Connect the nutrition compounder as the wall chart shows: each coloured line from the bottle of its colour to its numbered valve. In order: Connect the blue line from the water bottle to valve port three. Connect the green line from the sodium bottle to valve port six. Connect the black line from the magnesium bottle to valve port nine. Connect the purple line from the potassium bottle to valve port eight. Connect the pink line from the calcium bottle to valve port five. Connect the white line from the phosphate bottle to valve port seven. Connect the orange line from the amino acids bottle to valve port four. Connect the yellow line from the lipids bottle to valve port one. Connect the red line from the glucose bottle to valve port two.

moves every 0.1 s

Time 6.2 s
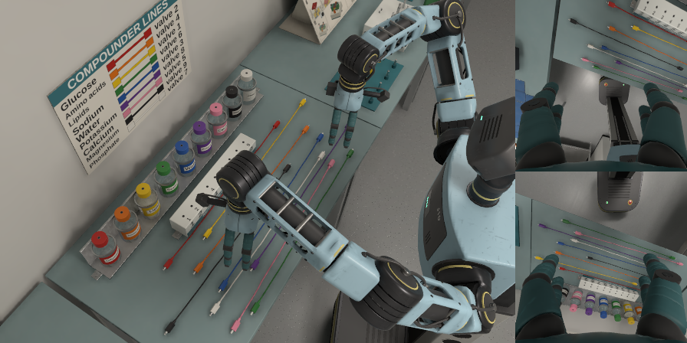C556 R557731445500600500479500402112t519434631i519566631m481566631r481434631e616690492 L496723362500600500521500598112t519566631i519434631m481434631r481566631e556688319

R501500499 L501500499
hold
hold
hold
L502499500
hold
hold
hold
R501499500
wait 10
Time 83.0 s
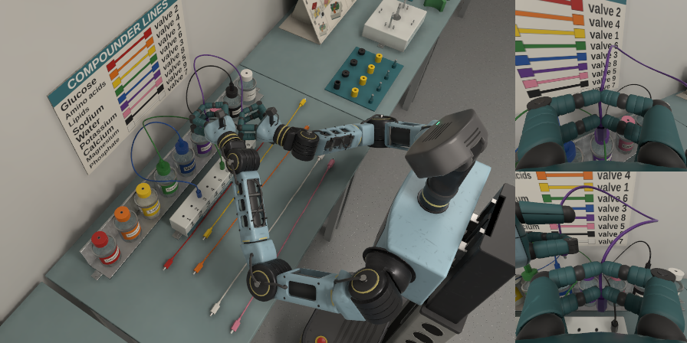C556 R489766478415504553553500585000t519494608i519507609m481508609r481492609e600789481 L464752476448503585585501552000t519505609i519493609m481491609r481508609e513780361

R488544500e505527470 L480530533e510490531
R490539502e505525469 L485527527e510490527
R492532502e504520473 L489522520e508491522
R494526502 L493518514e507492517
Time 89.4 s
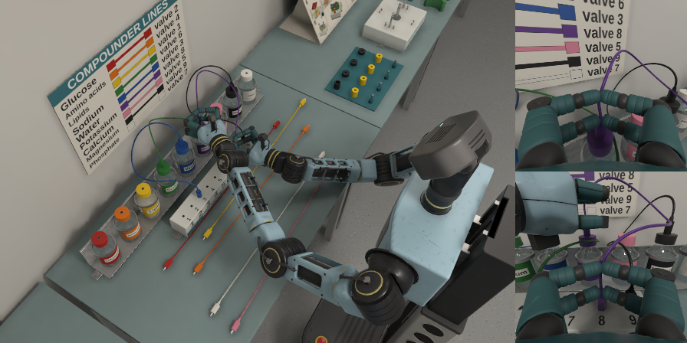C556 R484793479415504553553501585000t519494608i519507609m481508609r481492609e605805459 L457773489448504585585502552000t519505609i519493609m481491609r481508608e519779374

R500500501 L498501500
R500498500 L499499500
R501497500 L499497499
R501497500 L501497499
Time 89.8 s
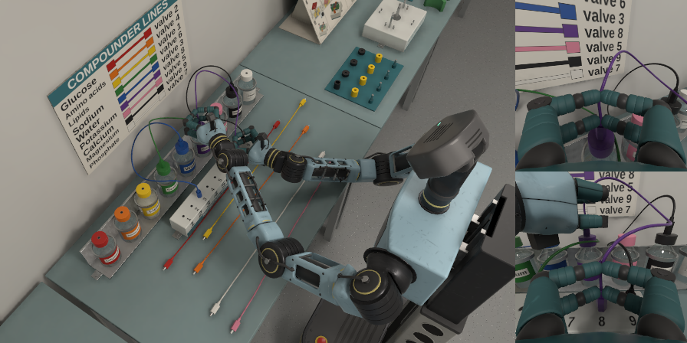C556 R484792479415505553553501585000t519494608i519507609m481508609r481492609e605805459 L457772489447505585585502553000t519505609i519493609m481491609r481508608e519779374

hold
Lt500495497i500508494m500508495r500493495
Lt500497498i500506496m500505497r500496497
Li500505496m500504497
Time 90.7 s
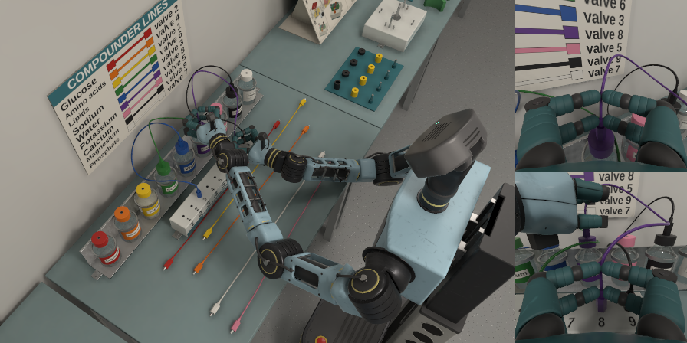C556 R484792479415504553553502585002t519491608i519509608m481510608r481490609e605805458 L457772488447504585585502553003t519510609i519490609m481489608r481511609e519780373

R510498494m500506501r500494501 L507498489i500494501
R514497491t500498500m500503500r500497500 L510497484i500498500m500498500
R518493489i500501500m500501500r500499500 L516495477
R521491487 L521493470
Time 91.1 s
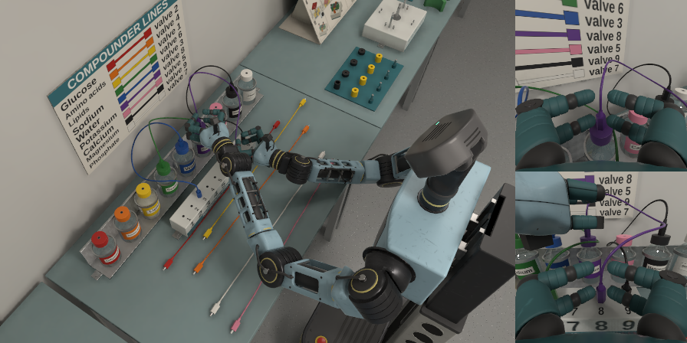C556 R488791476415505553553501585014t519485609i519515609m481515609r481485609e609807458 L460771484447504585585502553013t519515609i519485609m481485609r481515609e519784368

R522486487e513503501 L527490462e499522463
R521484487500499499500 L531489457500501500500e498520458
R517487485502496495500 L535495454495503500500e494513452
R512492482503492489500 L538503455490506500500e490505450
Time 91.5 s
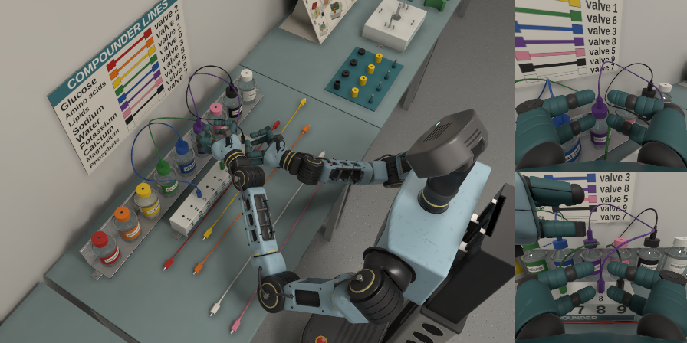C556 R495786472415506552552500586013t519485609i519515609m481515609r481485609e613808459 L470768470448505585585503552013t519515609i519485609m481485609r481515609e518791353

R508498479504488485500 L537511459485508500500e486495452
R506502479505486483500 L534515463483510500500e483488456
R506506480505485482500 L528518467482510499500e483483461
R507508482504485481500 L521519469481510499500
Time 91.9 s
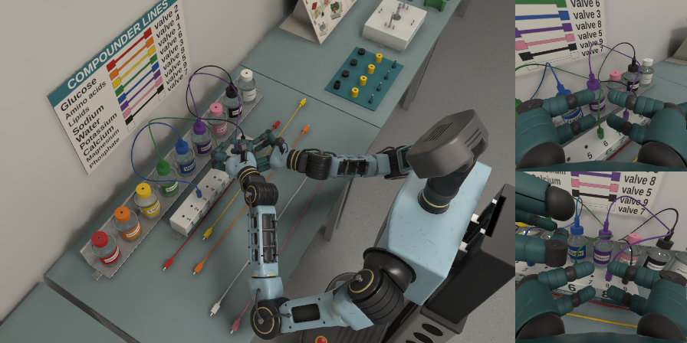C556 R497786465411518541540488591013t519485609i519515609m481515609r481485609e614805465 L481772457455519587589511543013t519515609i519485609m481485609r481515609e514789337

R509509483504485481500 L515519471481510499500
R510510484504485481500 L511519471481510499500
R512510486505485481500 L507519471481510499500
R514510487505486481500t500500501 L505519470481510499500
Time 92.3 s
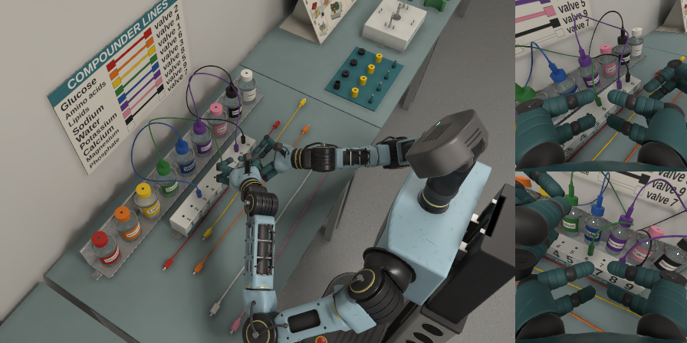C556 R501791458411539525516475595014t519485609i519515609m481515609r481485609e613801472 L487780446466541585594519528013t519515609i519485609m481485609r481515609e509782327

R516511489505486481500 L505518469481510499500
R518511490504485481500 L505518466481510499500
R520511492504485481500 L506518462481510499500
R522510493504485481500e499485519 L508517459481510499500
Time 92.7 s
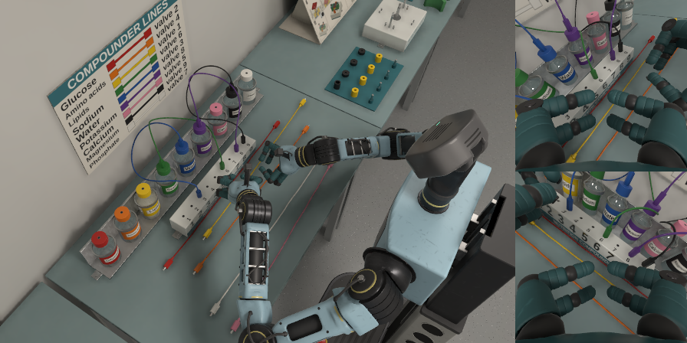C556 R506795455417554515496469595014t519485610i519515609m481515609r481485609e613797478 L488786436475557578596522514013t519515609i519485609m481485609r481515609e507775318

R525510495504486481500 L509516456481510499500
R527510496504486481500 L510516454481510499500
R528510499504486481500 L509515452481510499500
R529509500504485481500 L509514450481510499500
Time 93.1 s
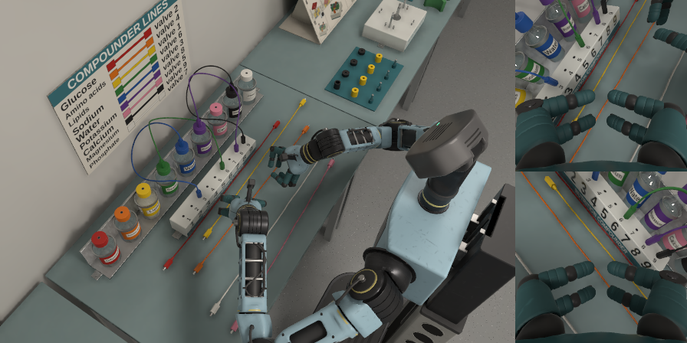C556 R516799452432573504470467590014t519485610i519515609m481515609r481485609e614793484 L492793418485575565597523496013t519515609i519485609m481485609r481515609e508768308

R531508502505485481500 L508513448481510499500
R533507503505486481500 L507513447481509499500
R534507505505486480500 L506512445481509499500
R535506507504486480500 L506511444481509498500
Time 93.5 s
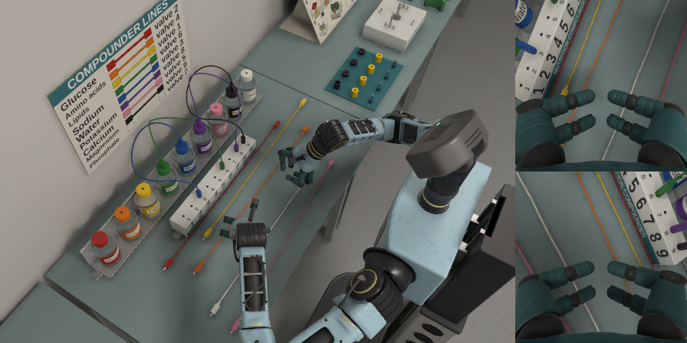C556 R527802453449586498448471580014t519485610i519515609m481515609r481485609e615789488 L494798400491587548596520481013t519515609i519485609m481485609r481515609e512761298

R537505509504486480500 L504510443480510498500
R538504511505486481500 L503509442480510499500
R538504513505486481500e507479517 L502509441481510499500
R538504514505486481500e508471521 L501509440481509499500
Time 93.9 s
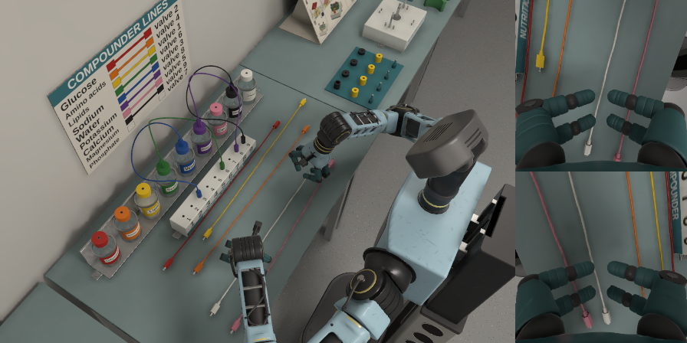C556 R541805456470595496429480568014t519485610i519515609m481515609r481485609e618784492 L496802379497596529593513465013t519515609i519485609m481485609r481515609e517753290

R538504516505487481500e510466523 L499509441481509499500
R537504517504487481500e511466521 L499509443482509499500
R534506517503489483500e511471516 L498510449484508499500
R528508515503491486500e509477511 L498511456486506499500
